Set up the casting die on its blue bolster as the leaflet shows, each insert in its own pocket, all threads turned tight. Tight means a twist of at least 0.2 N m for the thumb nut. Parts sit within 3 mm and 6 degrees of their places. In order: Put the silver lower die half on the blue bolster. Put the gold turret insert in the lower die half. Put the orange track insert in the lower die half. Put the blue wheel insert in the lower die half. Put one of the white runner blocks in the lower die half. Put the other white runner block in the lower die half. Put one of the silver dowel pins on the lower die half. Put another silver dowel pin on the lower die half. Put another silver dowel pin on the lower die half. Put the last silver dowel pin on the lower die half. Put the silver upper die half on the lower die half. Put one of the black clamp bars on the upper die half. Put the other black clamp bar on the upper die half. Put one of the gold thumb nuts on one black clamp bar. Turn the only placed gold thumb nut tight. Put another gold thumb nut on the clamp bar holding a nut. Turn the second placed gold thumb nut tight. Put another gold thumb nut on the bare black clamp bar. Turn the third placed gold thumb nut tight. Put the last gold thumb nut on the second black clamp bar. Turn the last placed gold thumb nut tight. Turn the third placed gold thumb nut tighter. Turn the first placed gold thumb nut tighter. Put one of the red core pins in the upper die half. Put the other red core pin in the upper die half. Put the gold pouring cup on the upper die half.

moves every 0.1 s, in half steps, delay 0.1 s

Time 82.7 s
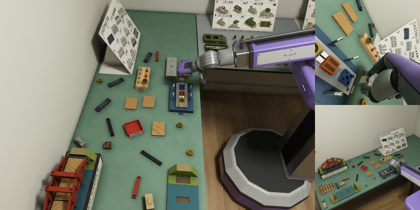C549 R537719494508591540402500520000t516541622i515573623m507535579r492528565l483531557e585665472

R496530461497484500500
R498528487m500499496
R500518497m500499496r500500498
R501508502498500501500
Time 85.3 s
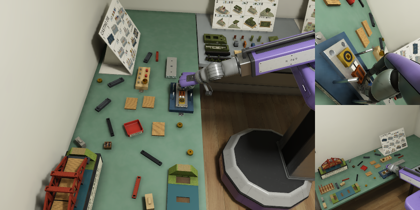C549 R538728484499592540400496505000t515541622i515574623m507533571r492528564l483531557e590673467

Rt500499500i500501500m500500499r500500499
Rt500498500r500500499
Rt500495500i500504500
Rt500495500i500503500
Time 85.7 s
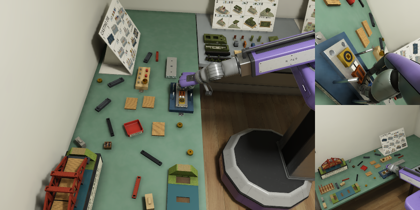C549 R538728484499592540400497505000t514540622i515576623m507533571r492528564l483531557e590673467

Rt501495500i500501500
Ri500499500
R500486500i500497500
R500464500i500497500
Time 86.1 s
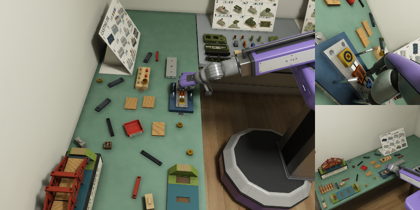C549 R538728484499592540400497505005t515535622i515578623m507533570r492528564l483531557e590673467

R501444502t500498500i500497500m500500506r500500503l500500502
R501430502t500495500i500497500m500499508r500501506l500500508
R501440502t500491500m500500509l500500510
R501466502i500497500m500503509r499502509l500500506
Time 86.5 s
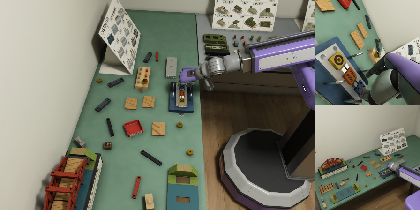C549 R538721484499592539400496505006t515533622i515576623m507533573r492528566l483531558e590666467

Ri500497500l500500505
Ri500497500m500503505r499502504l500500504
Ri500497500r500501503
Rm499501503l500501502
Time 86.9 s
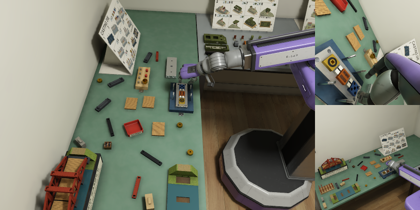C549 R538715484499592540400497505013t515525622i515572623m507535584r491531576l482531567e591663467

Rt500496501i500504500
Rt499486502i499516499l500501501
Rt500474501i500527497l500501501
Rt500472500i500528496l500501502
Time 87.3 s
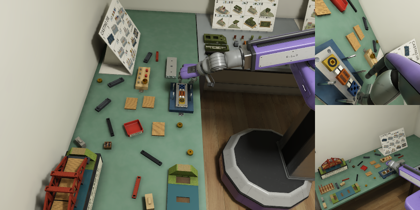C549 R538715484499592540400497505020t515521623i515575623m506536587r491531578l482532569e591663467

Rt501478498i501519496
Rt500488498
hold
hold
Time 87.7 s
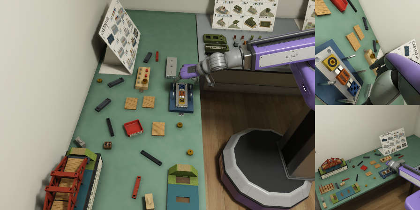C549 R538715484499592540400496505060t515494623i515602619m506536587r491531578l482532570e591663467

R486502511496508501500t500502500i500499500
R467506522493518500500t500506500i499495501
R443510537488530501500t500509500i499492502
R426514547487540502500t500510500i500491503
